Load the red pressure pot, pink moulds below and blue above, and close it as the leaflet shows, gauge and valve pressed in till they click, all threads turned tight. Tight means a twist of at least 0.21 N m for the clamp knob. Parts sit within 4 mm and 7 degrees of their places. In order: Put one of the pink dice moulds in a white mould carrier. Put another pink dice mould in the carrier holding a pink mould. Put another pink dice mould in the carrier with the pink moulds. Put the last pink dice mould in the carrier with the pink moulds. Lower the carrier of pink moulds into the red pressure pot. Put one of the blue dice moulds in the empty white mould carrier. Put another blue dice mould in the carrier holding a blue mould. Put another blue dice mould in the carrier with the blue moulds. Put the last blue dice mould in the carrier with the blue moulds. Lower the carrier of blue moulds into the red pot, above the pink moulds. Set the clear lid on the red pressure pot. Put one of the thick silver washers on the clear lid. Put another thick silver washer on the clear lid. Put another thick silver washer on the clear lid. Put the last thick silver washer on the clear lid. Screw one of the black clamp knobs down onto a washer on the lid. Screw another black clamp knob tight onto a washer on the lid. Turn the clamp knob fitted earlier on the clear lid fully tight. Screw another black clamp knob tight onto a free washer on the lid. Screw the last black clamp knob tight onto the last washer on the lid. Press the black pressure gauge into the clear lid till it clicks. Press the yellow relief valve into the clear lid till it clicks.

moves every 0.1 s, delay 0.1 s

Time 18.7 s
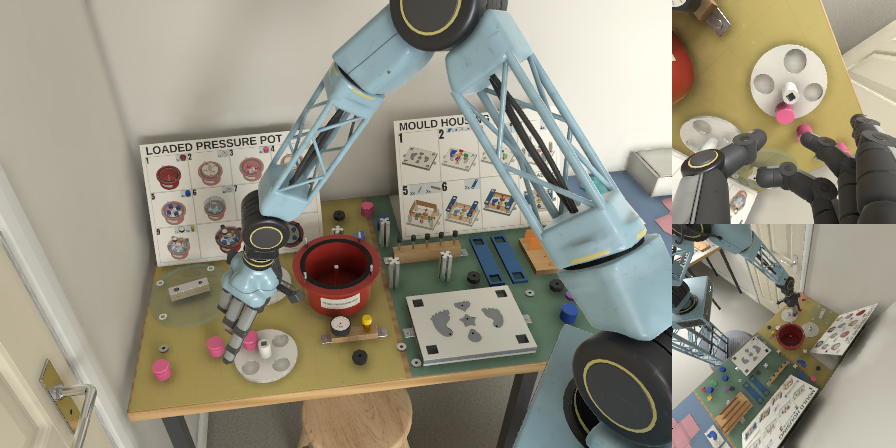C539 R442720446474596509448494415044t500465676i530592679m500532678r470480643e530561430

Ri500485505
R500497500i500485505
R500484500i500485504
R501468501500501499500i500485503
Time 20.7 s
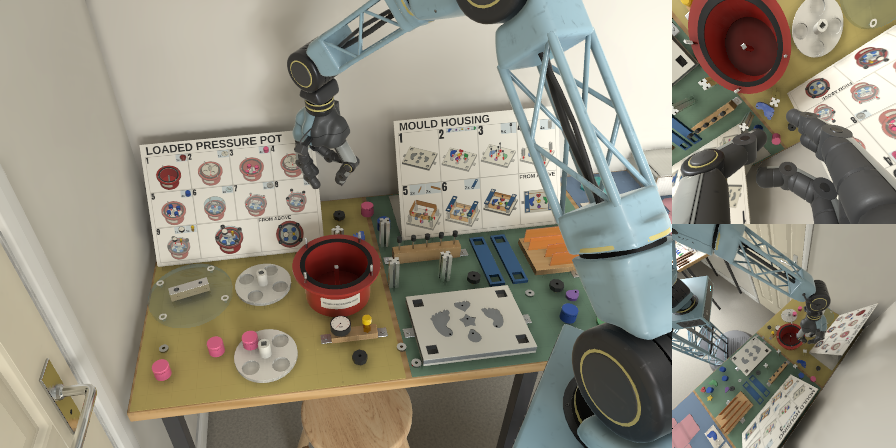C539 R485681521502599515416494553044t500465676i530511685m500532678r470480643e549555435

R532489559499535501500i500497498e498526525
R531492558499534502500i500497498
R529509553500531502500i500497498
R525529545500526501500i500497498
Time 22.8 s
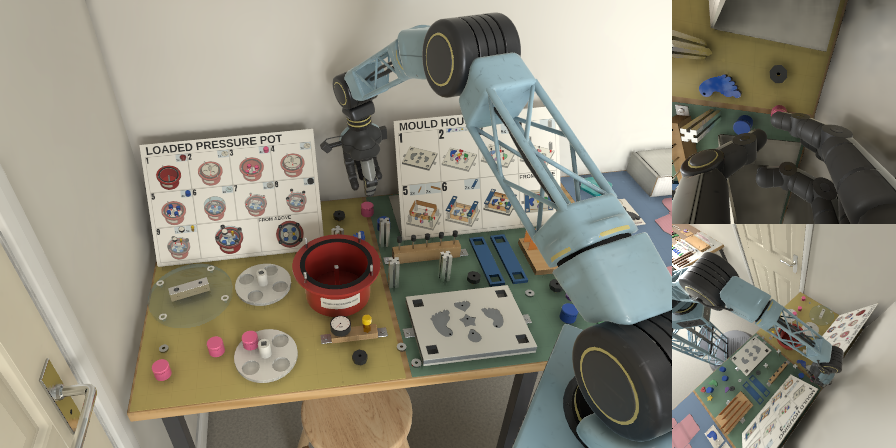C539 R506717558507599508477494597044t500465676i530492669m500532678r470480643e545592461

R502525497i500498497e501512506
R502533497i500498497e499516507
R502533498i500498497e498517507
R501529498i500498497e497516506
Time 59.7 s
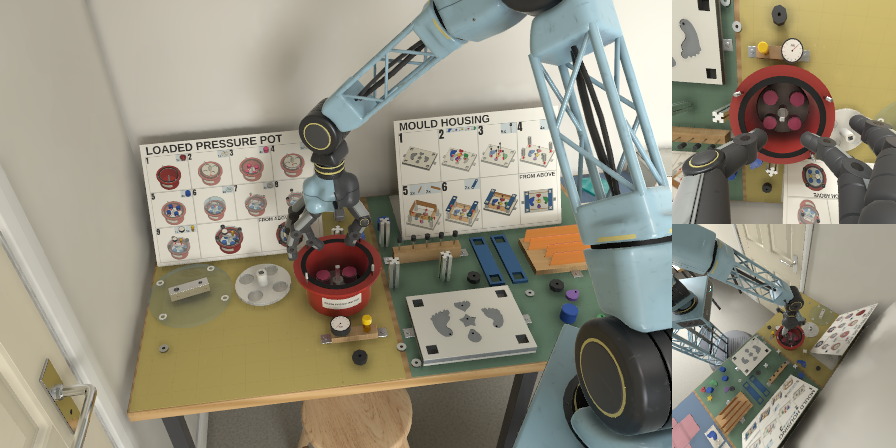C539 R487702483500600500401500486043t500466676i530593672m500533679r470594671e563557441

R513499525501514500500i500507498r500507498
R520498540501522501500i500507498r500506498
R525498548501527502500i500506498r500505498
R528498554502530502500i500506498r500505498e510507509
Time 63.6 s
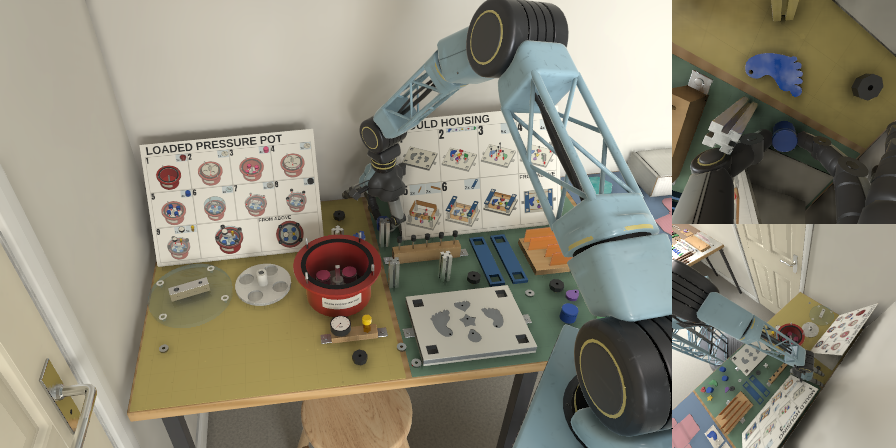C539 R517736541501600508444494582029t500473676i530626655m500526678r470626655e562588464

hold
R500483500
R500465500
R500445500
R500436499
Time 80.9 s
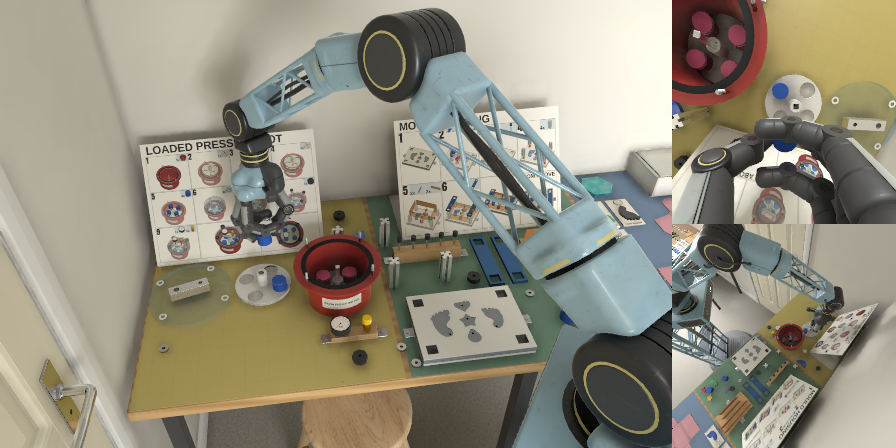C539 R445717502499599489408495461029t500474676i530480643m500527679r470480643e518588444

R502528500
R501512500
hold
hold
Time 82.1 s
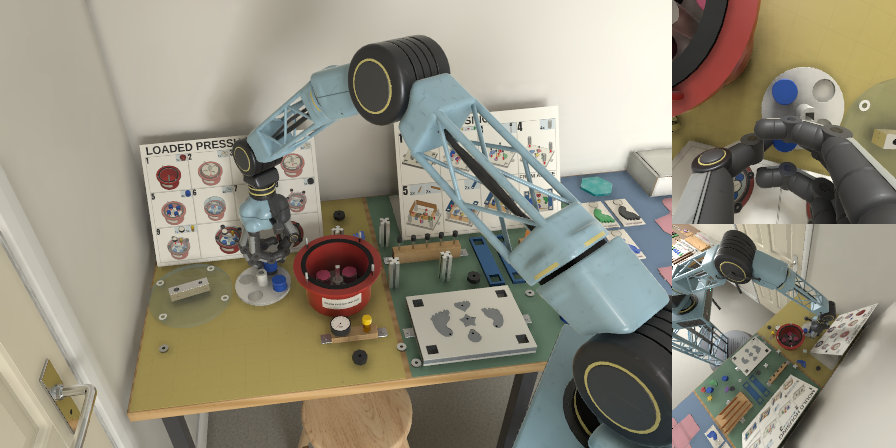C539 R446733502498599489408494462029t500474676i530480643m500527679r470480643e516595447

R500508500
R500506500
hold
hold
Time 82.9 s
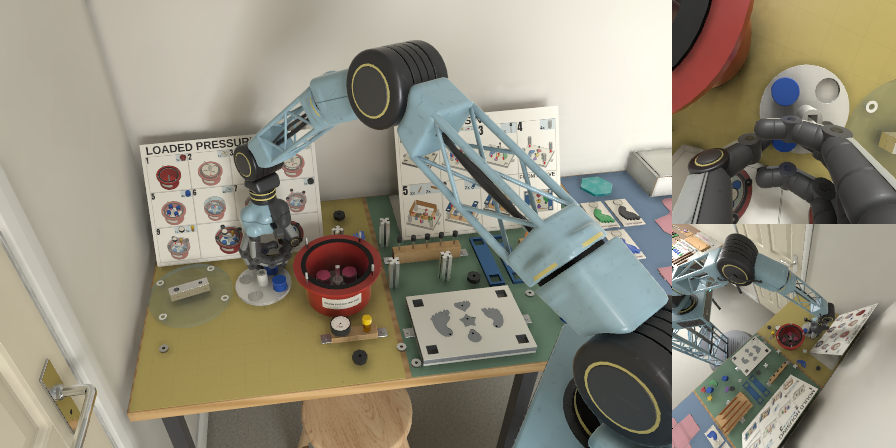C539 R447735502498599490408494462042t500466676i530480643m500532679r470480643e516596447

Rt500499500m500500499
Rt500503501m500498500
Rt500504500m500498500
hold
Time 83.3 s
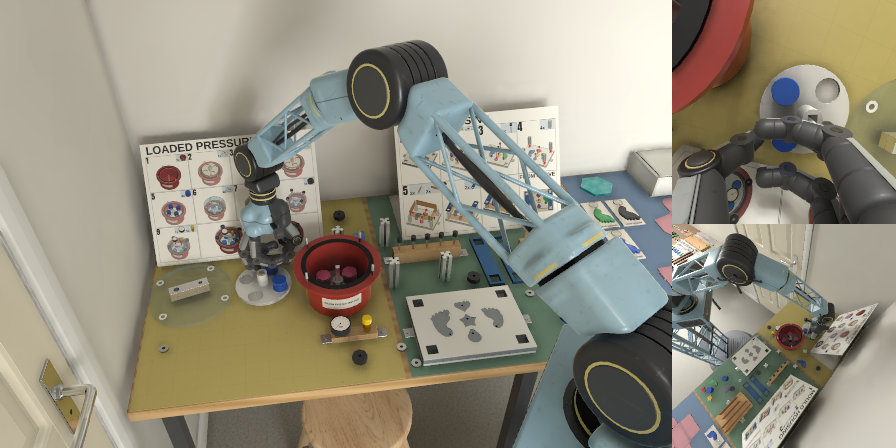C539 R447735502498599490408494462047t500463676i530480643m500533678r470480643e516596447

Rt500502500
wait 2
R500484499
R500466499
R500447500
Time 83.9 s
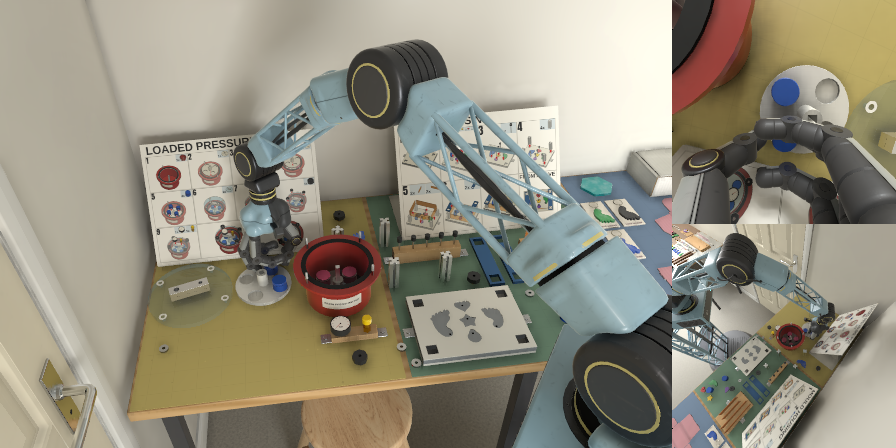C539 R447734502498599489408494462044t500465676i530480643m500533678r470480643e516595447

R501438500
R506434499
R516437497
R537456493
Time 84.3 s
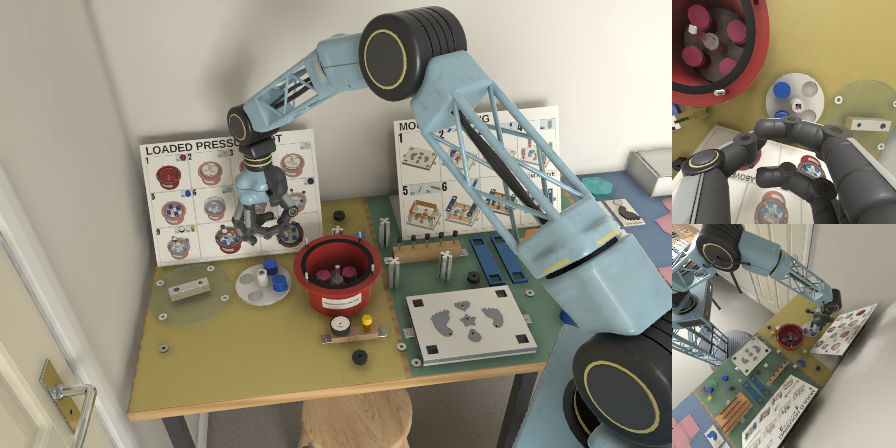C539 R447709502498599490408494461044t500465676i530480643m500533678r470480643e521580441

R556479490499501500500
R567497488
R569505488499501499500
R568509487499501499500
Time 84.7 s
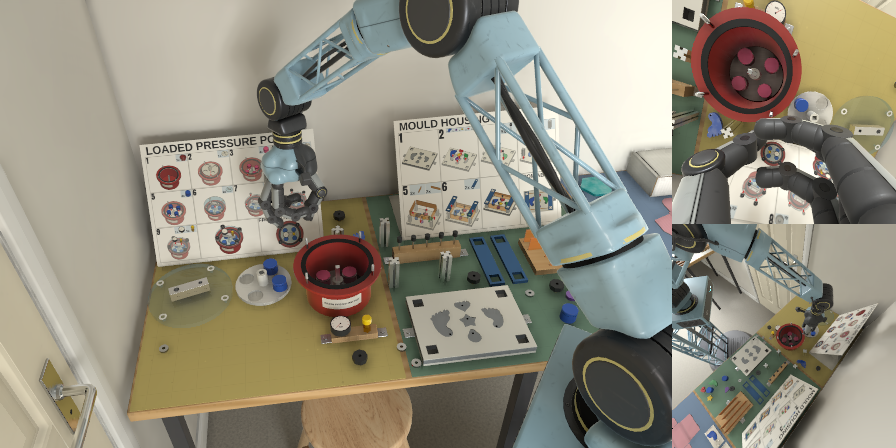C539 R467697498497599490408493462044t500465676i530480643m500533678r470480643e536563436

R568510487
R569510487500502500500
R568509487
R568509486
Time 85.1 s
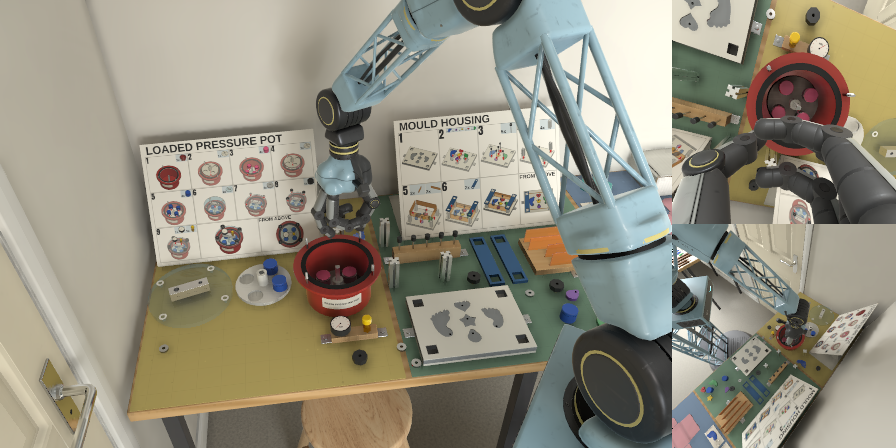C539 R496702492497599490407493464044t500465676i530480643m500533678r470480643e550553433

R568509487499501499500
R568509487
R568509487499501499500
R568509487
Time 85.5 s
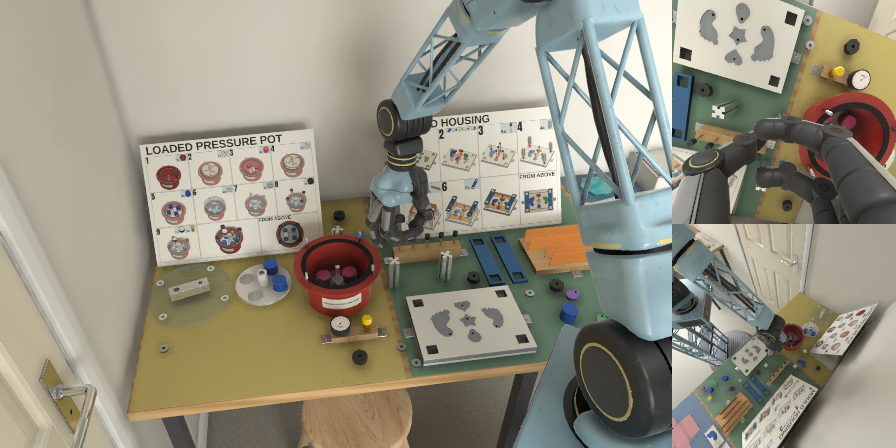C539 R528706486497599490406493465044t500465676i530480643m500533678r470480643e568546430

R568509487500501499500
R567509487
R567509487500501500500
R567510487499501500500
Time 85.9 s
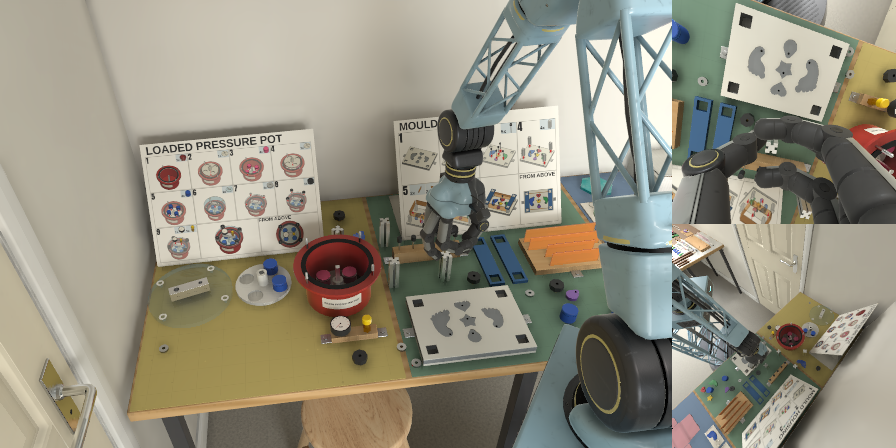C539 R556710480497599490406494467044t500465676i530480643m500533678r470480643e582543428

R568509487499501499500
R567509487500501499500e529499498
R567509487e530500498
R565509487500502500500
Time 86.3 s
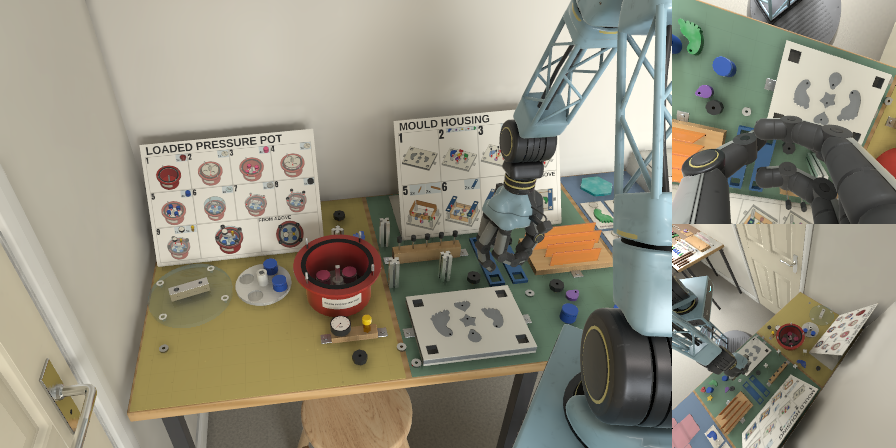C539 R585714474497599490405494468044t500465676i530480643m500533678r470480643e596543428

R560508489
R548506491
R534505493
R517503496
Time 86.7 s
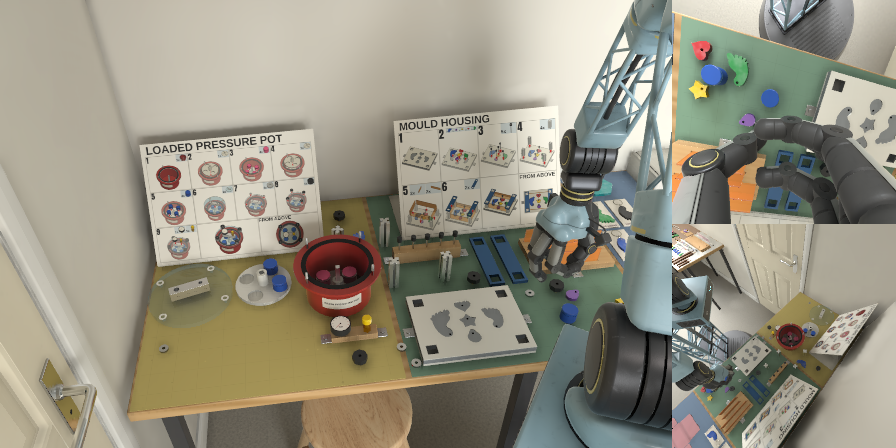C539 R606717470496599490405493469044t500465676i530480643m500533678r470480643e606544427

hold
R500499500
hold
hold
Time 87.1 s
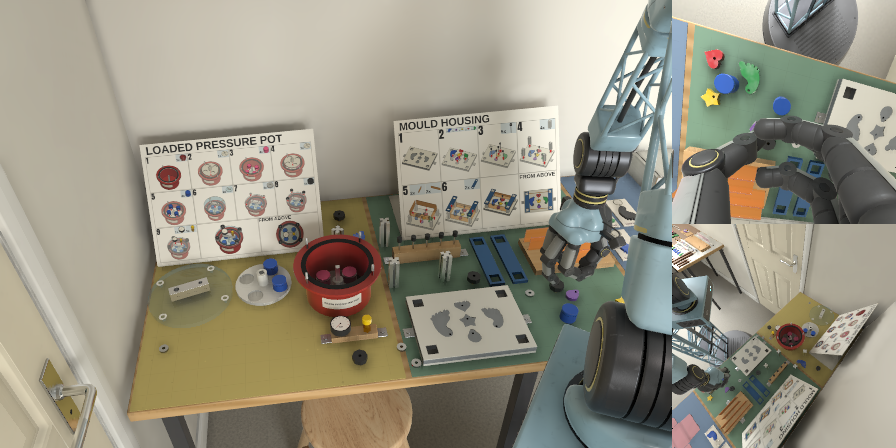C539 R610718469496599490405494469044t500465676i530480643m500533678r470480643e609544427

hold
R503512491
R506524483
R506532481
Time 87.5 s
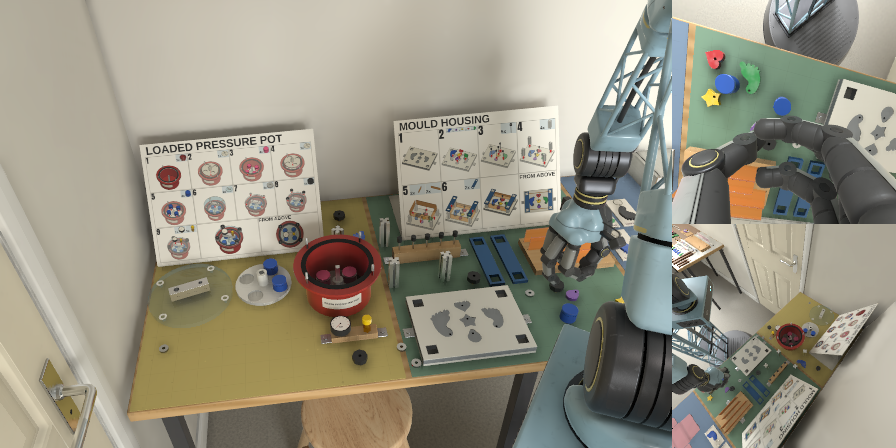C539 R611719468497599490405494469044t500465676i530480643m500533678r470480643e609545427

R504533485
R502531491
R501525497500500499500
R500514499
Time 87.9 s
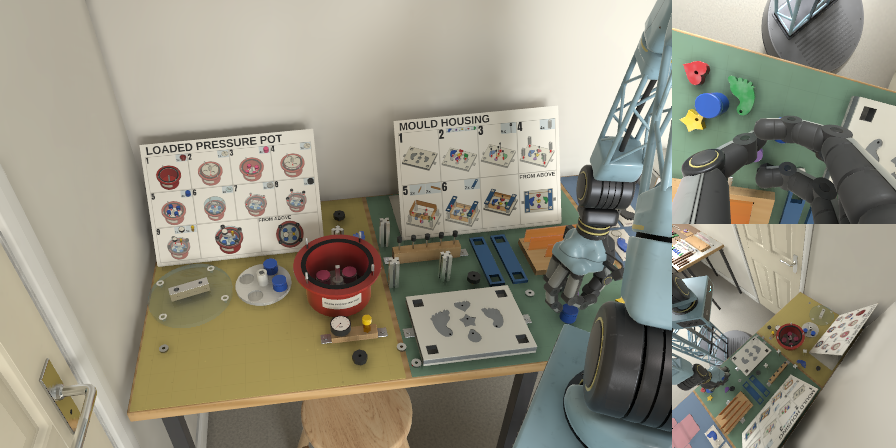C539 R613733462496599490405494469044t500465676i530480643m500533678r470480643e613553436

R500505500
hold
hold
Rt500508500m500492500
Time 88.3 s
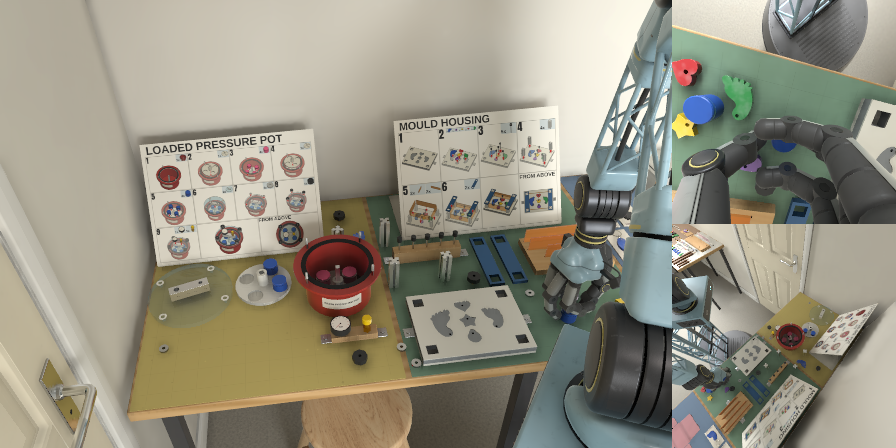C539 R613736462497599490405494469044t500465676i530480643m500533678r470480643e612556439

hold
hold
hold
Rt500504500m500497499
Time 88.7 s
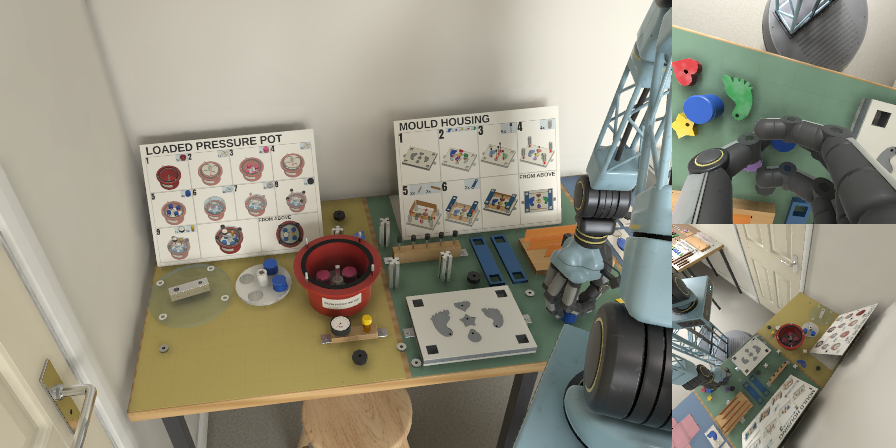C539 R613736462497599490405494469030t500472676i530480643m500526679r470480643e612556439

Rt500505499m500495499
Rt500507499m500494498
Rt500507498m500492497
Rt500507498m500491497
Rt500507497m500489496
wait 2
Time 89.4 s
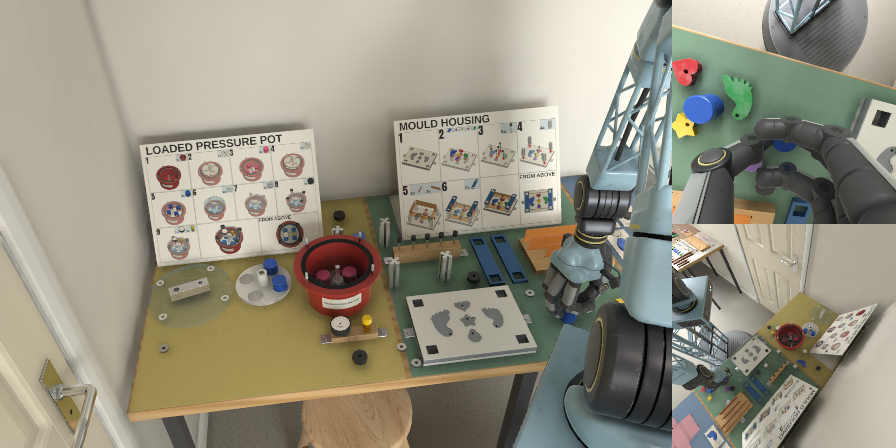C539 R613736462497599490405494469029t500474676i530480643m500526678r470480643e612556439

R499484500
R499466500
R496450500
R490444501
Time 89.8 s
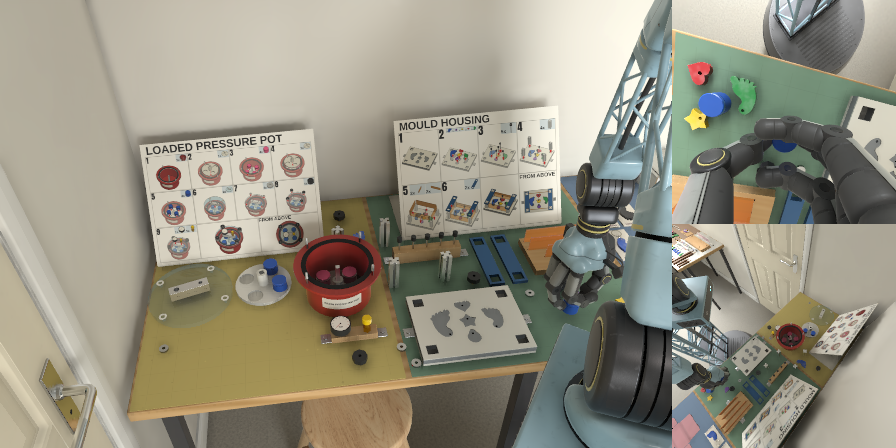C539 R612724462497600490405495469029t500474676i530480643m500526678r470480643e610547429

R472450505499497500500
R453462508499494500500
R439478511499493500500
R433489513500493501500
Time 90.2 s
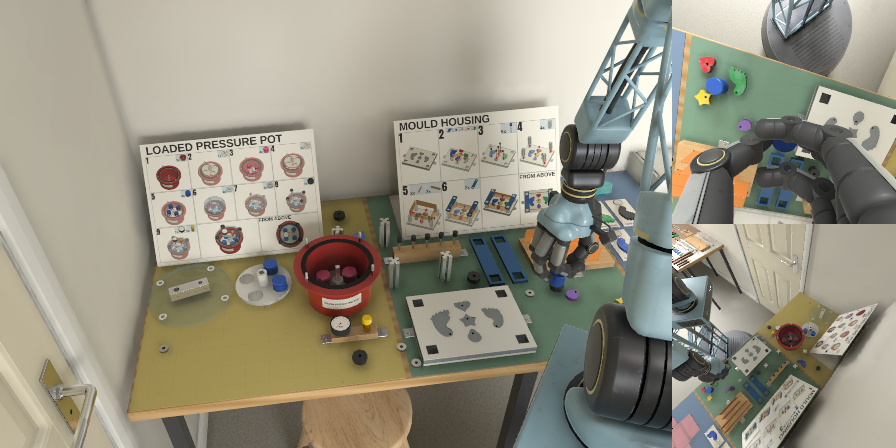C539 R599708464498599490407495465029t500474675i530480643m500526678r470480643e602538418

R432495512500493501500
R431496512500492500500
R431496512500492500500
R431495512500492501500e468506508
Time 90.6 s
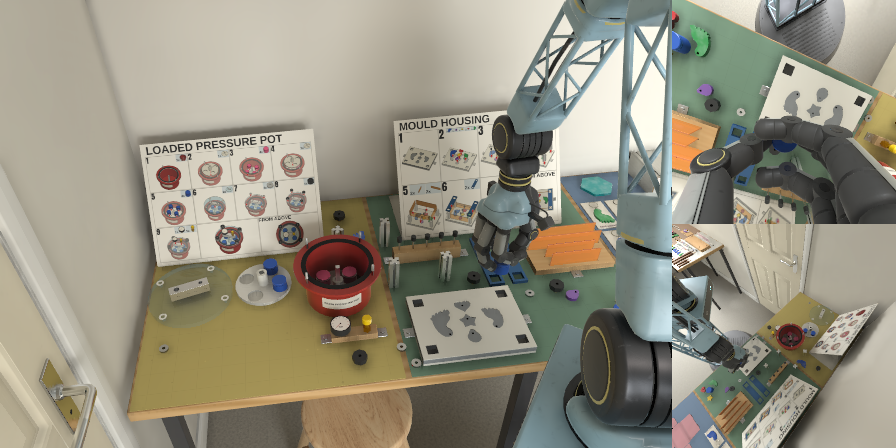C539 R570706470500599490411495454029t500474675i530480643m500526678r470480643e589537420

R432495512500493501500e469507508
R432495512500493501500e470509509
R432496512500492501500
R432495513500492501500
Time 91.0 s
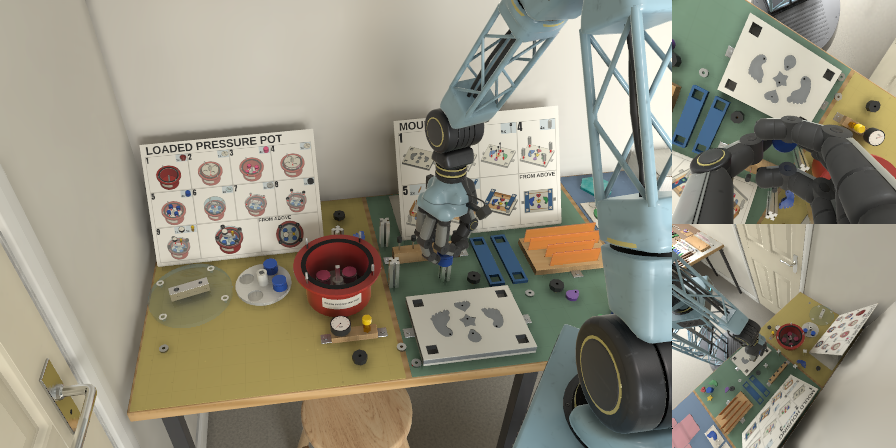C539 R538704476500599489417494444029t500474675i530480643m500526678r470480643e572541424

R432495512500493500500
R432495512500493500500
R432496512500492501500
R432496512501492501500
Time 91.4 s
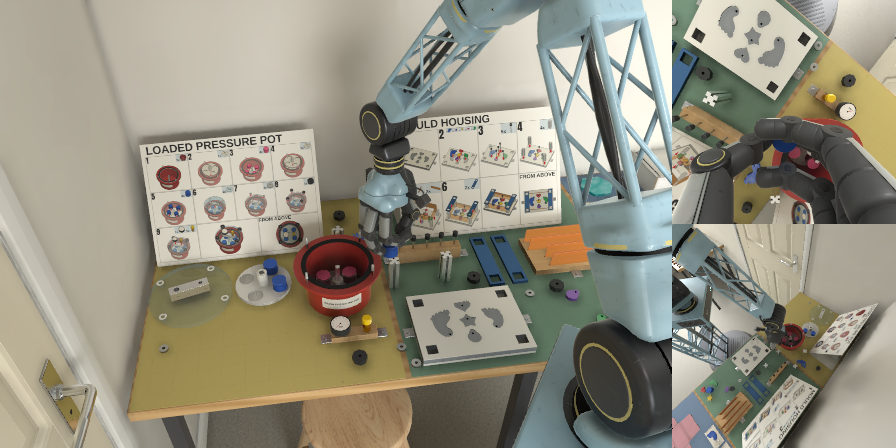C539 R513702481502599489423494436029t500474675i530480643m500526678r470480643e562546428

R432496512501493501500
R432495511500493501500
R432495512500492501500
R432495512501492500500
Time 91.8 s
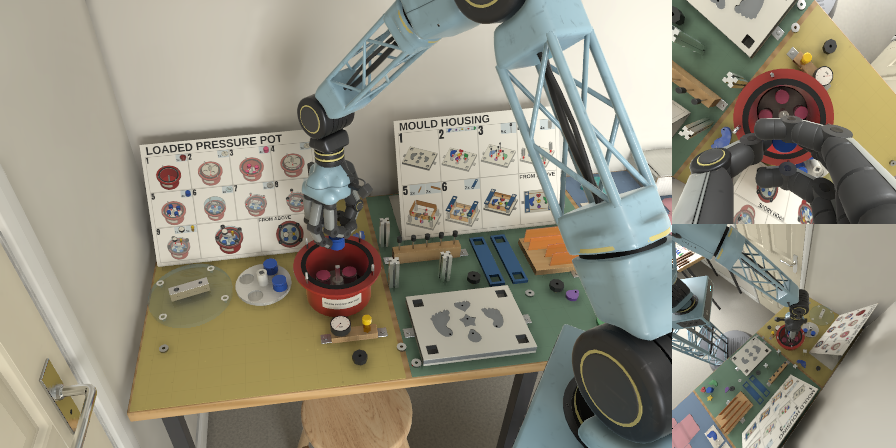C539 R484700486503599489431494428029t500474675i530480643m500526678r470480643e549554433

R431496512501493500500
R432496512500493501500
R433497513500493501500
R433500512501492501500
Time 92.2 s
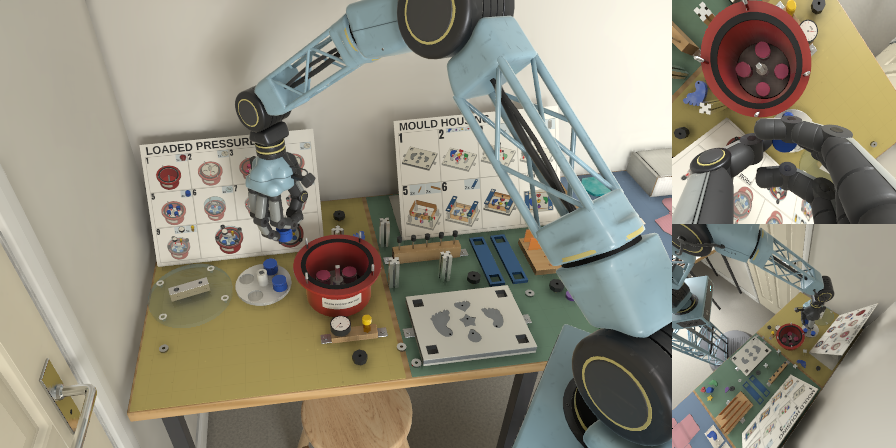C539 R452698492504599489440494420029t500474675i530480643m500526678r470480643e529571439

R440517509501493501500
R452536507501495501500
R473553505501497501500
R489559502
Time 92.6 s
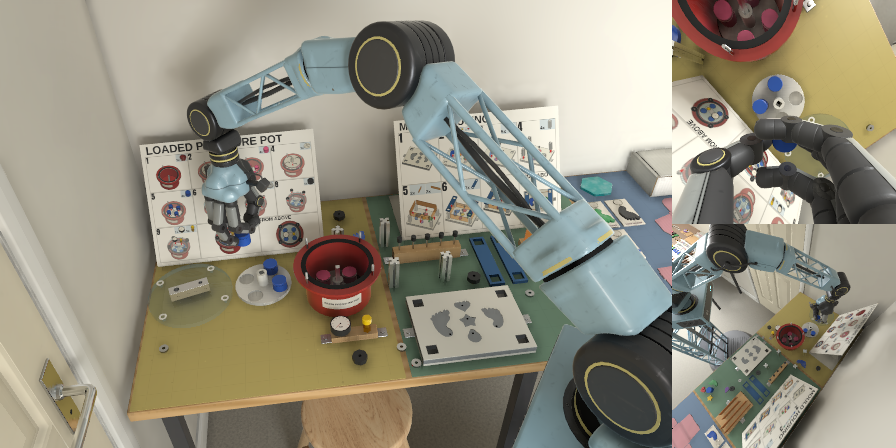C539 R433707495505599490446494416029t500474675i530480643m500526678r470480643e517586442

R500551501
R502537501
R501520500
R501507499500500500500
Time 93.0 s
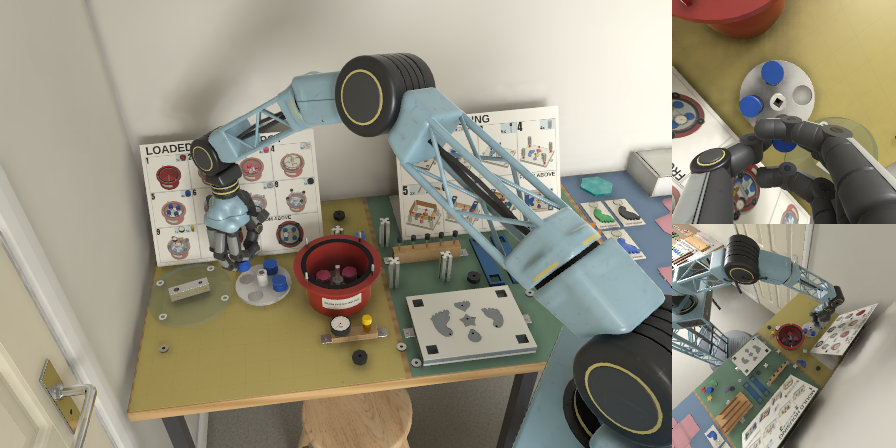C539 R432726496504599490447494416029t500474675i530480643m500526678r470480643e511599445

R501500500
hold
hold
hold
R501504501
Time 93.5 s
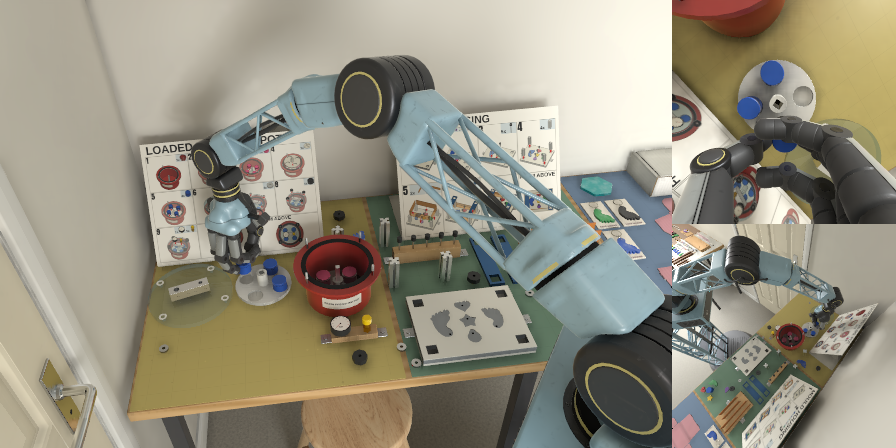C539 R432727496504599490447494416029t500474675i530480643m500526678r470480643e511600446

R501508501
R501512500
R500512500
R500511500
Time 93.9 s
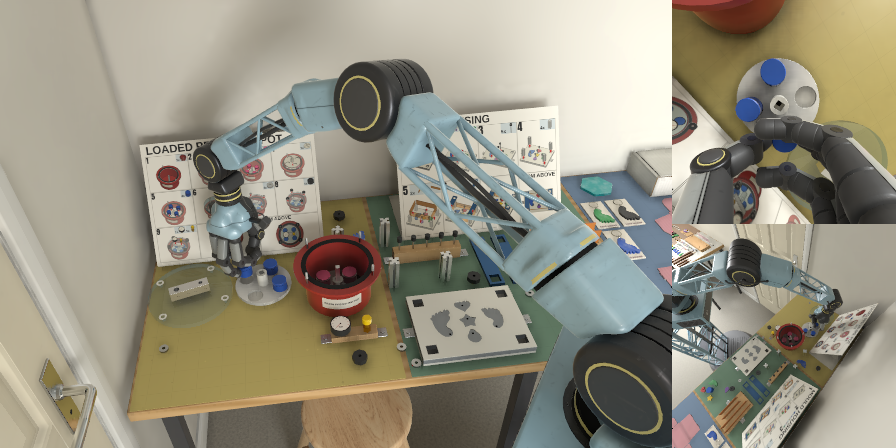C539 R432730496504599490447494416029t500474675i530480643m500526678r470480643e511602446

R500509500
R500508499
R500507499
R500504500
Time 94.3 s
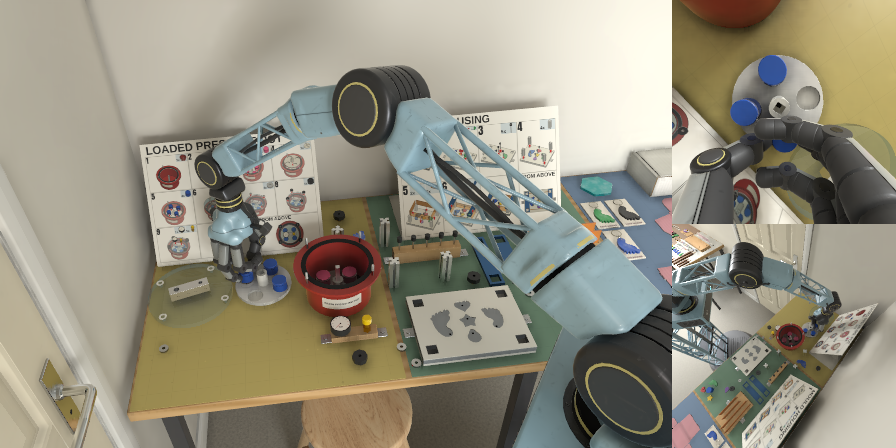C539 R432735496505599490447494416029t500474675i530480643m500526678r470480643e510605447

hold
hold
R500500500
Rt500491500m500508500
Rt500486500
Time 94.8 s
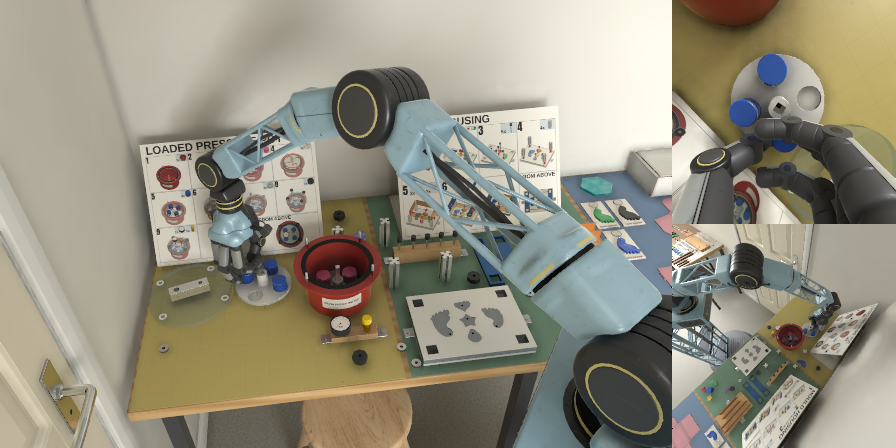C539 R432735496504599490447494416029t500474675i530480643m500526678r470480643e510605447

Rt500486499m500508500
Rt500492500m500505500
Rt500500501m500501500
Rt500504501m500499500
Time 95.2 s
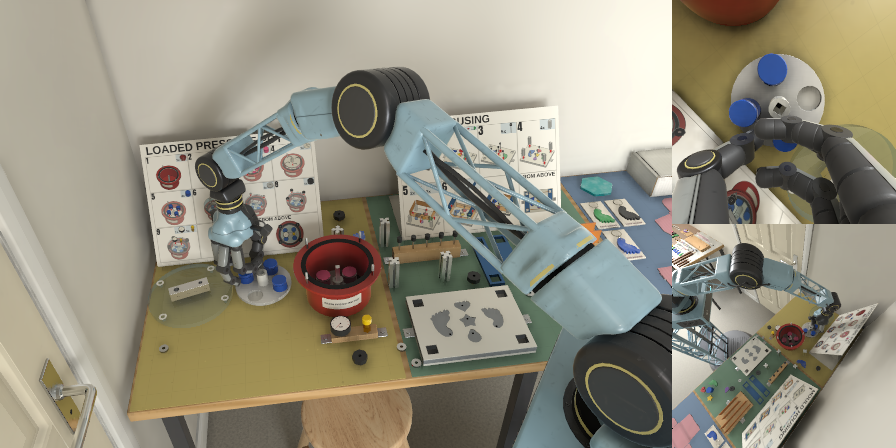C539 R432735496504599490447494416050t500461675i530480643m500535678r470480643e510605447

Rm500498500
hold
hold
hold
R500484500
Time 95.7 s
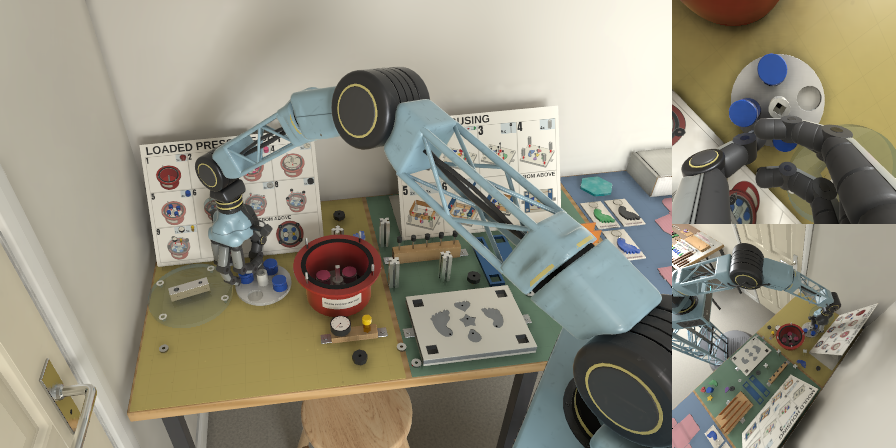C539 R432735496504599490447494416045t500465676i530480643m500533678r470480643e510605447

R500466500
R500447500
R502439499500501500500
R507433499500505500500
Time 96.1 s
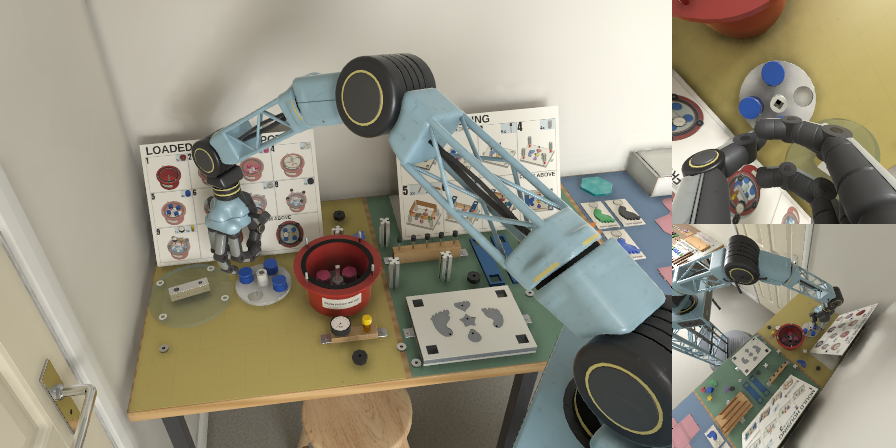C539 R432723496504599490447494416044t500465676i530480643m500533678r470480643e512598445

R516436497500510500500
R534455494499522500500
R550476491499534499500
R562493489499542499500
